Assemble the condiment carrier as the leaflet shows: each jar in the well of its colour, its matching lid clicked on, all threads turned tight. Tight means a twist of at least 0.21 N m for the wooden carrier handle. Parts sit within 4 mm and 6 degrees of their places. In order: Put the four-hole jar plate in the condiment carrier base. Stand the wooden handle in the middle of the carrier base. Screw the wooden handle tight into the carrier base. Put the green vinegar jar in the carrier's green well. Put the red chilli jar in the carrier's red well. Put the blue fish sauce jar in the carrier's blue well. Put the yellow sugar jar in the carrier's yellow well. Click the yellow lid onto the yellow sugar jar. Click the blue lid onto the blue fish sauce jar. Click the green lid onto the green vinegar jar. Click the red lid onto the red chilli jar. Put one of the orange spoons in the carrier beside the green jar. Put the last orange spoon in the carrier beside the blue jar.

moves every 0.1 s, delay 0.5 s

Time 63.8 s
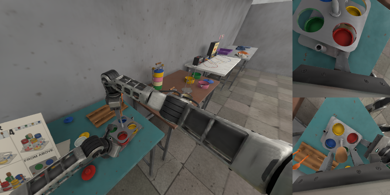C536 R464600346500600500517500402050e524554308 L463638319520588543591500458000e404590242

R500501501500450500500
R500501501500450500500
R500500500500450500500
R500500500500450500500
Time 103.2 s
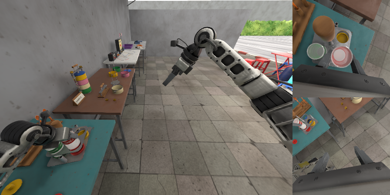C536 R528556362454586522545502589080e595546304 L406613318492589546598499519055e397589227

hold
L500502500
hold
hold
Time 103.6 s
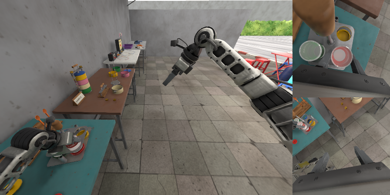C536 R528556362454586522545502589080e595546304 L406622318492589545598499519055e399591225

L500501500500500500512
hold
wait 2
L500493500
L500483500
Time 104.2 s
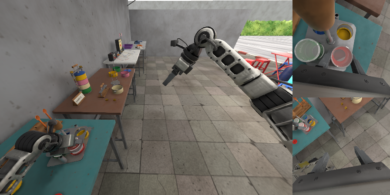C536 R528556362454586522545502589080e595546304 L406624318492589546598499519055e399592224

L502471499500505500500
L506462496500513500500
L513461488500519500500e485487498
L523468478500524500500
